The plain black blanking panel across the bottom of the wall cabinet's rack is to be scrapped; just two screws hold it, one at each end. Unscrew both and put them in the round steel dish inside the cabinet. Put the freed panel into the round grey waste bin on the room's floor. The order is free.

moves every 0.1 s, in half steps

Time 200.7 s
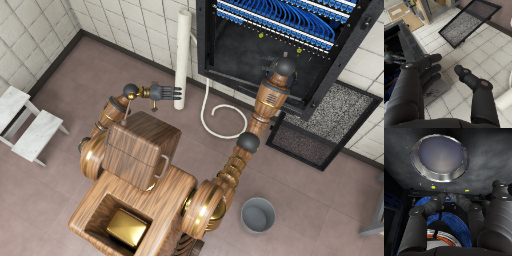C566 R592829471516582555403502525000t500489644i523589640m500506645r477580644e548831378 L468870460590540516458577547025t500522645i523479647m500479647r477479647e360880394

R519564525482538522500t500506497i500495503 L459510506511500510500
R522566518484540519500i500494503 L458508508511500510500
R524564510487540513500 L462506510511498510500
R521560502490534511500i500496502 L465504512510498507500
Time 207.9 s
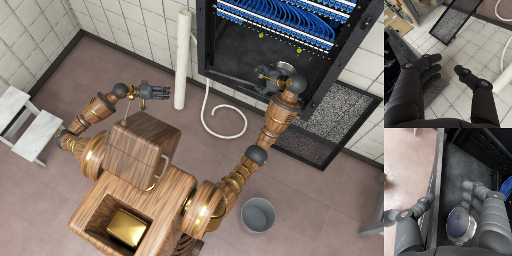C566 R564827451455571554524451584055t500463645i523536647m500536647r477535647e557844367 L454872463585547522449565556025t500522645i523479647m500479647r477479647e340863397

R483518489490510515500t500505500i500495500m500495500r500495500
R488512492493506510500t500505500i500495500m500495500r500496500
R496506496t500506499i500497499m500497499r500497499
Rt500514497i500493499m500493499r500492499
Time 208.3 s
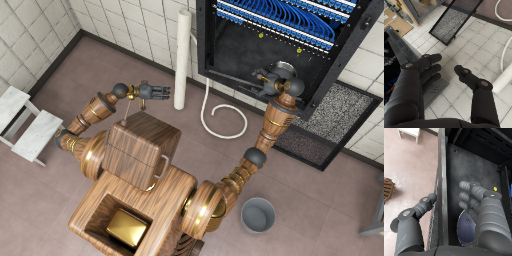C566 R562830449452570552532458585044t500468645i523530647m500531646r477530647e556847365 L454872463585547523449565556025t500522645i523479647m500479647r477479647e340863397

R500500500500500500500t500502500i500499500m500499500r500498500
Rt500498501m500500501r500501501
R498506499500502500500t500498501i500501500m500501500r500501500
R499524497500504500500t500503500i500498500m500498500r500498500
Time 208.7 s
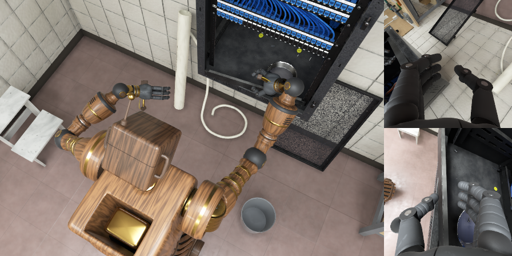C566 R562831450452570552532458585040t500471645i523529646m500529647r477528647e556847365 L454872464585547523449565556025t500522645i523479647m500479647r477479647e340863397

R499538497t500501500i500500501m500499500r500499500
R499540497t500506499i500497500m500497500r500496500
R501532498t500502500i500495500m500496500
R500526500t500507498i500496499r500496499
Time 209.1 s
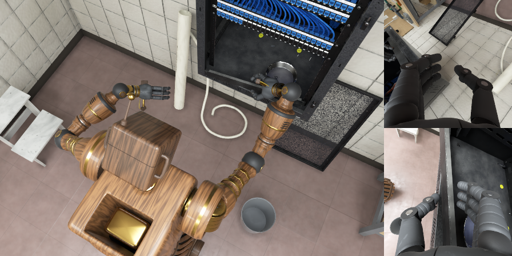C566 R562839449453570553533458585033t500475644i523526647m500526646r477525647e555853362 L454872463585547522449565556025t500522645i523479647m500479647r477479647e340863397

R500518500t500500501i500499500m500499500r500498500
Rt500504499i500498499m500498499r500497499
Rt500511497i500494499m500494499r500493499
Rt500501500i500498500m500498500r500498500
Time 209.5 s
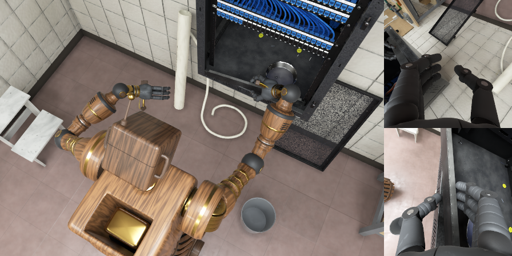C566 R562842449453570553533459585026t500479644i523523646m500523646r477521646e554854362 L454872464585547523449565556025t500522645i523479647m500479647r477479647e340863397

Rt500497501i500500501m500500501r500502501
Rt500500501i500499500m500500501r500500501
Rt500511497i500494499m500495499r500494499
Rt500503501i500496500m500495500r500495500
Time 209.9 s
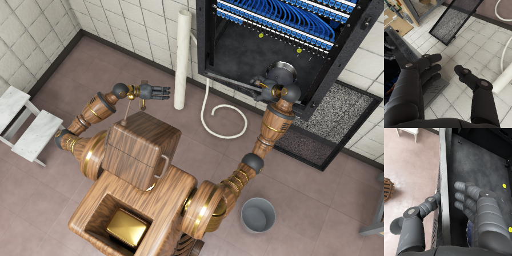C566 R562842449453570553533459585022t500481644i523521646m500521646r477519646e554854362 L454872463585547523449565556025t500522645i523479647m500479647r477479647e340863397

Rt500497501i500496501r500495500
Ri500502501m500497501r500497501
Rm500496500r500496500
Rm500495500r500495500
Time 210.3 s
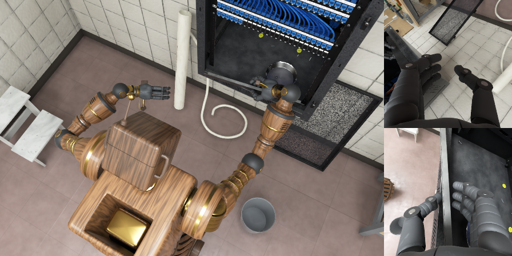C566 R562841449453570553533459585019t500479645i523519647m500516647r477514647e554854362 L454872464585547523449565556025t500522645i523479647m500479647r477479647e340863397

Rm500495500r500495500
Rm500495500r500495500
Rm500495500r500495500
Rm500495500r500495500
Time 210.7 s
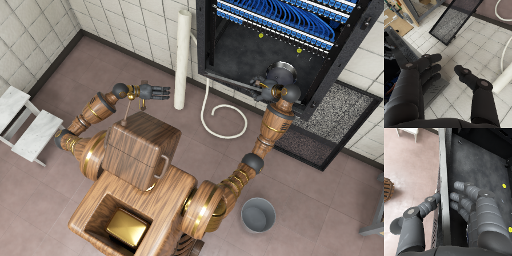C566 R562841449453570553533459585015t500478645i523521647m500511647r477509647e554854362 L454872463585547523449565556025t500522645i523479647m500479647r477479647e340863397

Rm500495500r500495500
Rm500495500r500497500
Rt500510497i500494498m500496498r500496498
Rt500521491i500488496m500492495r500491495
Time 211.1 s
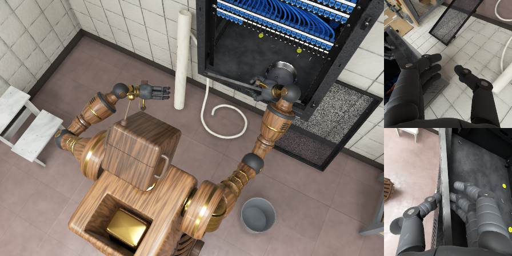C566 R562841449453570553533459585009t500479645i523520647m500505646r477504646e554854362 L454872463585547523449565556025t500522645i523479647m500479647r477479647e340863397

Rt500530485i500483494m500487493r500486492
Ri500485495m500488494r500487494
Rt500521489i500485495m500488495r500489495
hold
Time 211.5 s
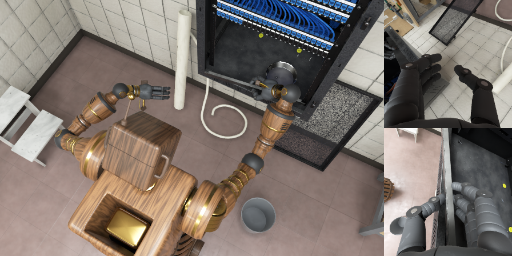C566 R562842449453570553533459585000t500488642i523515645m500502644r477499644e554854362 L454872464585547522449565556025t500522645i523479647m500479647r477479647e340863397

Rt500521489
Rr500489494
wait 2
R498494499
R498490499
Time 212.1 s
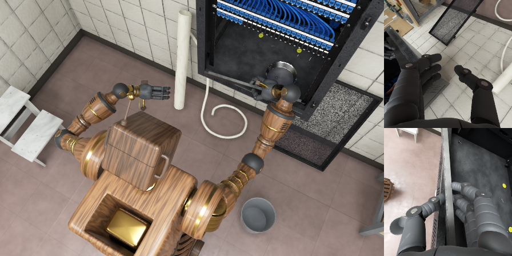C566 R562842449453570553533459585000t500487642i523514645m500501644r477499644e554854362 L454872464585547523449565556025t500522645i523479647m500479647r477479647e340863397

R500482500
R501478498
R499482497
hold
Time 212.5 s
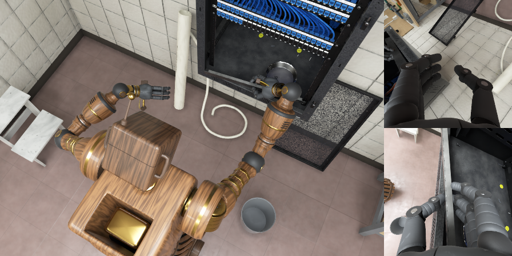C566 R562838449453570553533459585000t500487642i523514645m500501644r477499644e555852363 L454872464585547522449565556025t500522645i523479647m500479647r477479647e340863397

hold
hold
R498498495504500500500
R496500489507498499500
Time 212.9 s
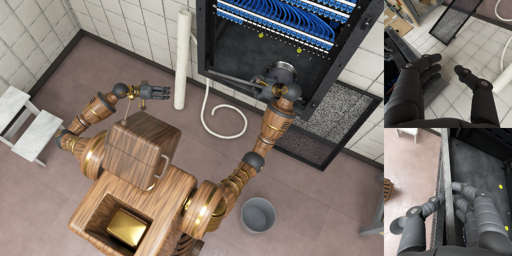C566 R562838449453570554533457584000t500487642i523514645m500501644r477499644e555853362 L454872464585547522449565556025t500522645i523479647m500479647r477479647e340863397

R495500484511496501500
R491498482513498502500m500488493
R484490479514500503500
R480482477519502503500
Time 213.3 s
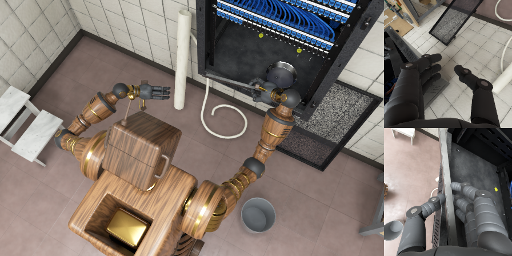C566 R560838446452565559533451581000t500487642i523514645m500501644r477499644e556858357 L454872464585547522449565556025t500522645i523479647m500479647r477479647e340863397

R479466479520508501500
R483456480520512501500
R488480465522508495500
R491514446526504488500
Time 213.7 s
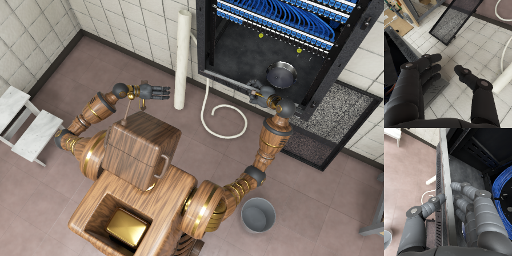C566 R556831440457554572537438569000t500487642i523513645m500501644r477499644e557865348 L454873464585547522449565556025t500522645i523479647m500479647r477479647e340863397

R494532439526506488500
R493534445525508490500
R486524469520504487500t500521489r500488493
R481514493512500484500
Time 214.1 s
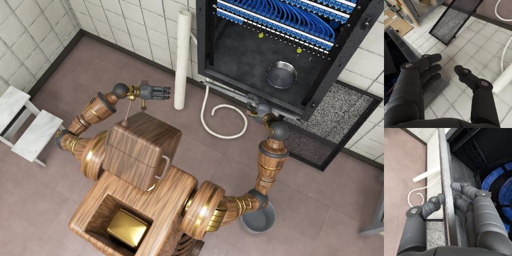C566 R555838430465544583533423554000t500487642i523513645m500501644r477499644e559876327 L455872463585547523449565556025t500522645i523479647m500479647r477479647e340863397

R486506506505498489500
R493502505500498496500
hold
hold
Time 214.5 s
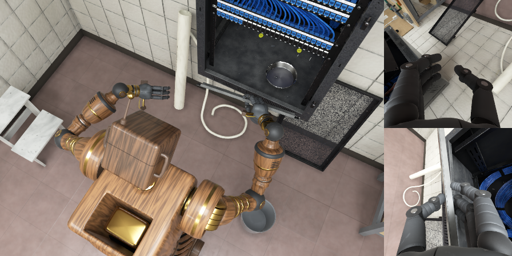C566 R553839431467544584528420553000t500487642i523513645m500501644r477499644e556877327 L454873464585547522449565556025t500522645i523479647m500479647r477479647e340863397

hold
hold
hold
R497498501
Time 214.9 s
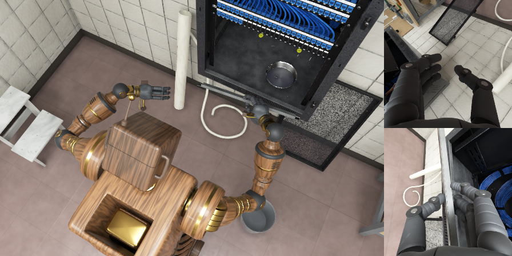C566 R553839430467544584528420553000t500487642i523513645m500501644r477499644e557877327 L454872463585547523449565556025t500522645i523479647m500479647r477479647e340863397

hold
hold
hold
R499498497t500521490r500487492 L499500497
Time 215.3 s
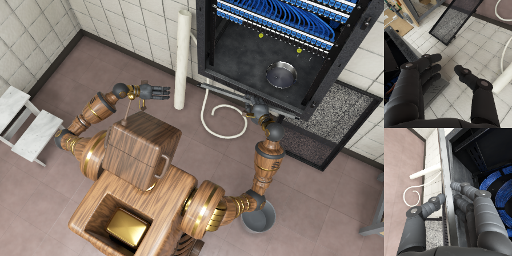C566 R553839430467544584528420553000t500487642i523513645m500501644r477499644e557877327 L455872463585547523449565556025t500522645i523479647m500479647r477479647e340863397

R498502499 L498506499
R498510499e501514498 L498512499e502514501
R498518499e502522501 L500518500e501522503
R501524498e502528501 L500524500e501526503
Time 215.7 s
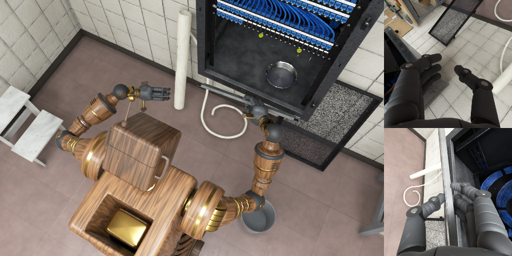C566 R553841430467544583528420553000t500487642i523513645m500501644r477499644e556880327 L454875463585547522449565556025t500522645i523479647m500479647r477479647e340866397

R501528498e502530501 L500530500e499530502
R501534498e500538500 L498536499e499536502
R498538499e500542500 L498540499e500542500
R498544499e497544496 L498546499e504546497
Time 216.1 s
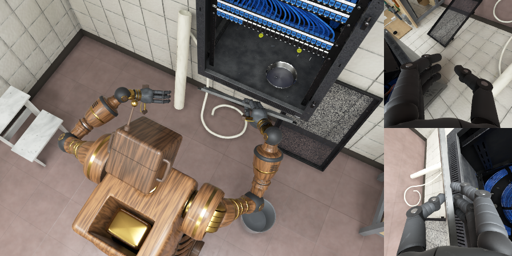C566 R553850430467544584528420553000t500487643i523513645m500501644r477499644e557888327 L454884464585547522449565556025t500522645i523479647m500479647r477479647e340874397

R498548499e496544494 L501550498e504548496
R501544498e497542496 L501546498e504546497
R501542498e499542497 L498542499e500542500
R501538498e500542500 L498538499e499540502
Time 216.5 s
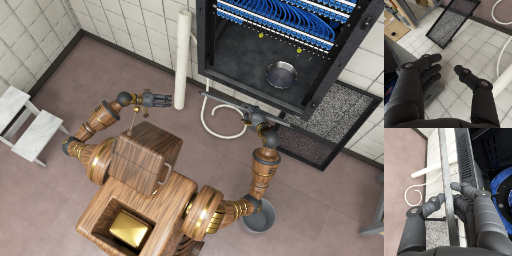C566 R553860430467544584528420553000t500487643i523513645m500501644r477499644e556898326 L454894464585547523449565556025t500522645i523479647m500479647r477479647e341884396

R498538499e500542500 L498538499e499540502
R498538499e500540500 L500538500e502540501
R498538499e498540499 L501540498e503542499
R501536498e500538500 L499538497e500540500
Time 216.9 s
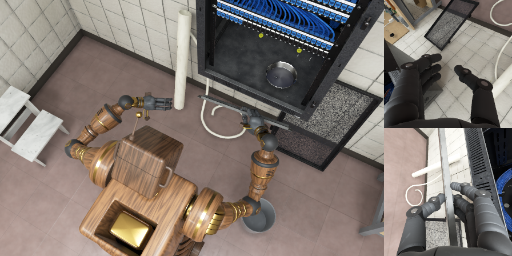C566 R553869430467544584528420553000t500487643i523513645m500501644r477499644e556907326 L454903464585547523449565556025t500522645i523479647m500479647r477479647e341894396

R501534498e502538501 L499536497e499536502
R498538499e500540500 L498538499e500540500
R498538499e500540500 L500538500e502540501
R498536499e500540500 L500538500e502540501
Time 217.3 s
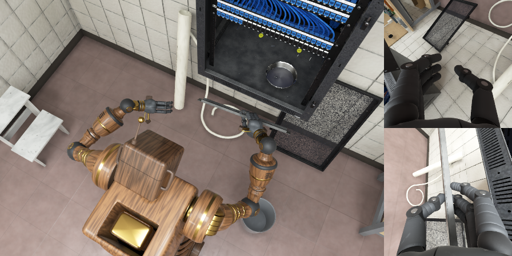C566 R553877430467544583528420553000t500487643i523513645m500501644r477499644e556916326 L454911463585547523449565556025t500522645i523479647m500479647r477479647e341902396

R501534498e502538501 L500536500e499538502
R501540498e501540498 L498540499e500540500
R501540498e499540497 L499540497e500540500
R498536499e500540500 L499538497e500540500
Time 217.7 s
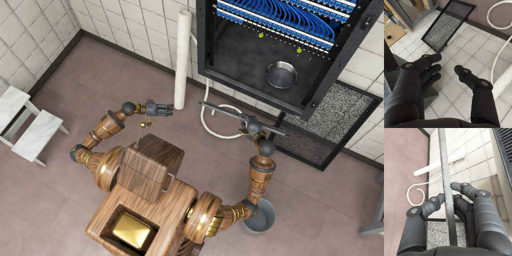C566 R553887430467544584528420553000t500487643i523513645m500501644r477499644e556925326 L454921463585547522449565556025t500522645i523479647m500479647r477479647e341911396

R498536499e500540500 L500538500e501540503
R498536499e500540500 L500538500e501540503
R501536498e502540501 L500536500e499538502
R501538498t500520490m500488493e501540498 L498540499e499540502
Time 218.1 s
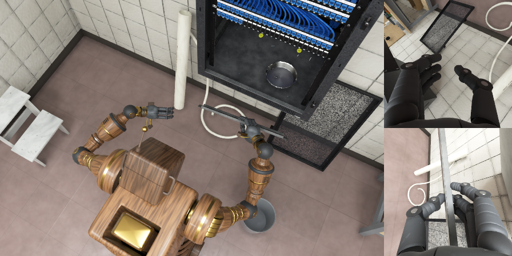C566 R553896430467544584528420553000t500487643i523513645m500501644r477499644e556933326 L454930464585547523449565556025t500522645i523479647m500479647r477479647e341920396

R500538500e500540500 L498540499e500540500
R498536499e500540500 L500538500e500540500
R498538499e501540498 L500538500e502540501
R499538497e501540498 L499538497e500540500
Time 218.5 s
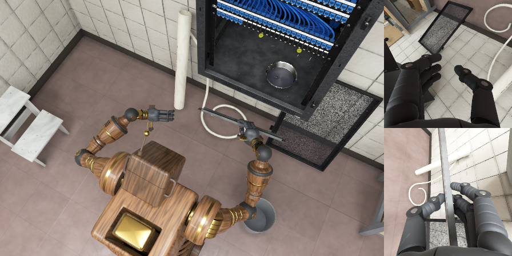C566 R553905430467544584528420553000t500487643i523513645m500501644r477499644e556942326 L454939464585547523449565556025t500522645i523479647m500479647r477479647e341929396

R501538498e501540498 L499538497e500540500
R501538498e500540500 L500540500e500542500
R500538500e500542500 L500540500e502542501
R498538499e500540500 L498540499e499540502
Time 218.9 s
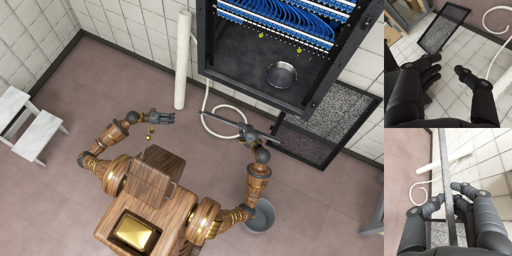C566 R553914430467544584528420553000t500487643i523513645m500501644r477499644e556951326 L454948464585547523449565556025t500522645i523479647m500479647r477479647e341938396

R498540499e498542499 L498540499e500540500
R498538499e500540500 L498538499e500540500
R501536498e500538500 L501538498e502540501
R501536498e503538499 L501538498e502540501
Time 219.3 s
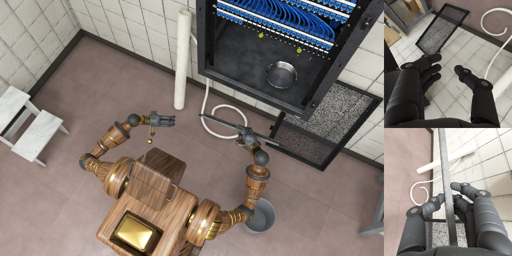C566 R553923430467544584528420553000t500487643i523513645m500501644r477499644e556960326 L454957463585547522449565556025t500522645i523479647m500479647r477479647e341947396

R500536500e500540500 L500538500e499540502
R500538500e500540500 L498538499e499540502
R498538499e500540500 L498540499e500540500
R499536497e500540500 L500538500e499540502
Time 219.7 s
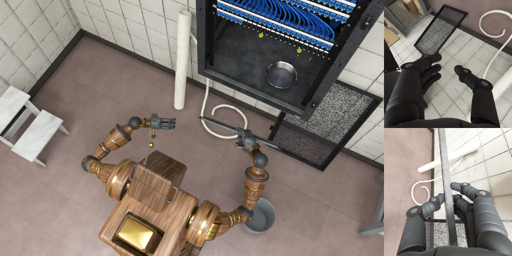C566 R553932430467544584528420553000t500487643i523513645m500501644r477499644e556969326 L454966463585547522449565556025t500522645i523479647m500479647r477479647e341956396

R499530497e503538504 L500532500e497536505
R500524500e504532506 L500524500e496528507
R500518500e503522504 L500518500e498520504
R501512498e500514500 L499512497e500514500
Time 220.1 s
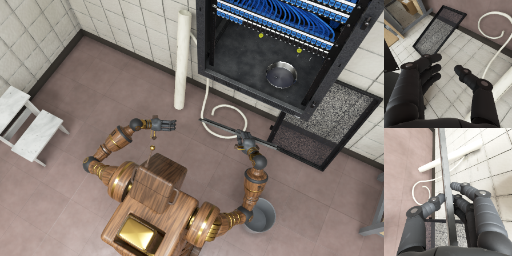C566 R553938430467544584528420553000t500487643i523513645m500501644r477499644e557976327 L454972464585547522449565556025t500522645i523479647m500479647r477479647e340963397

L499506497
hold
R498500499
hold
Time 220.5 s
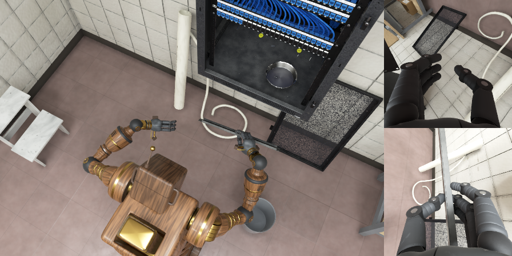C566 R553938430467544584528420553000t500487643i523513645m500501644r477499644e557977327 L454972463585547523449565556025t500522645i523479647m500479647r477479647e340963397

hold
R501500498
R509512491498500495500
R518526482493500488500t500519492i500486494m500487493r500486492
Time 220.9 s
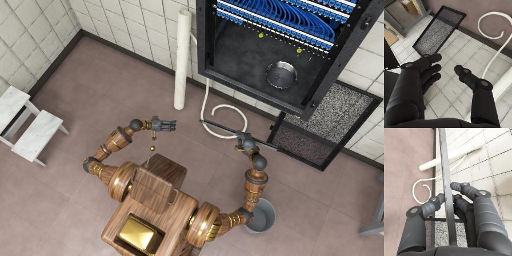C566 R554941429468546583526420554000t500487643i523513645m500501644r477499644e557977326 L454972463585547522449565556025t500522645i523479647m500479647r477479647e340963397

R526536475489498481500
R531542469486496478500
R535548461485494477500t500520490i500487494
R539548457483494476500
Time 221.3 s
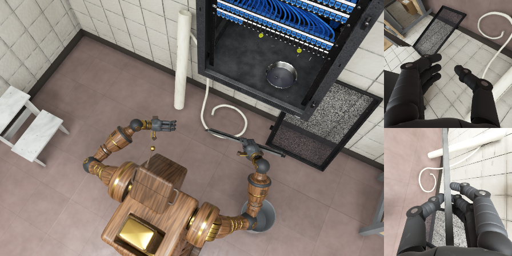C566 R562951422474559576510423563000t500486643i523512645m500500644r477498644e561976318 L454972463585547522449565556025t500522645i523479647m500479647r477479647e340963397

R541550453482494478500
R543548454482494478500
R543548454480496477500
R544548452479496479500
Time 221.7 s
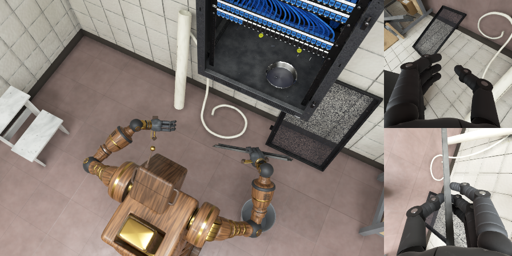C566 R571963411483573566495433574000t500486643i523512645m500500644r477498644e566973308 L454972463585547522449565556025t500522645i523479647m500479647r477479647e340963397

R545550453480496481500
R548550452480496481500
R548552452479498483500
R550554453481498484500
